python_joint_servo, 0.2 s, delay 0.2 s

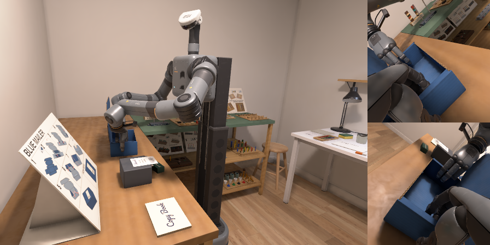R joints 7 42 -25 117 68 -73 -46, 439 -143 50, 0 0 -100, 12 99 0, 36, tips 17 21 123, 26 73 125, 6 73 124, -13 40 68. L joints 37 51 -55 108 89 -62 -56, 454 76 51, 0 -1 -100, 25 97 -1, 36, tips 17 -21 123, 26 -73 125, 6 -73 124, -13 -39 69. Torso joints 748. Base. Camera 551 1112 452, -37 -89 -25, -93 37 4
right.servo_j([0.114, 0.737, -0.439, 2.049, 1.185, -1.281, -0.809])
right.gripper.move(0.036)
right.move_thumb(0.017, 0.021, 0.123)
right.move_index(0.026, 0.073, 0.125)
right.move_middle(0.006, 0.073, 0.124)
right.move_ring(-0.013, 0.040, 0.068)
left.servo_j([0.649, 0.894, -0.967, 1.881, 1.560, -1.083, -0.976])
left.gripper.move(0.036)
left.move_thumb(0.017, -0.021, 0.123)
left.move_index(0.026, -0.073, 0.125)
left.move_middle(0.006, -0.073, 0.124)
left.move_ring(-0.013, -0.039, 0.069)
torso.move(0.748)
base.move(0.000, 0.000, 0.000)

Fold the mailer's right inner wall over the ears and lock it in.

right.servo_j([0.121, 0.744, -0.430, 2.041, 1.214, -1.301, -0.815])
right.gripper.move(0.049)
right.move_thumb(0.017, 0.014, 0.123)
right.move_index(0.027, 0.080, 0.125)
right.move_middle(0.006, 0.080, 0.124)
right.move_ring(-0.013, 0.042, 0.070)
left.servo_j([0.639, 0.906, -0.967, 1.907, 1.535, -1.065, -0.904])
left.gripper.move(0.049)
left.move_thumb(0.017, -0.014, 0.123)
left.move_index(0.027, -0.080, 0.124)
left.move_middle(0.006, -0.080, 0.124)
left.move_ring(-0.013, -0.041, 0.069)
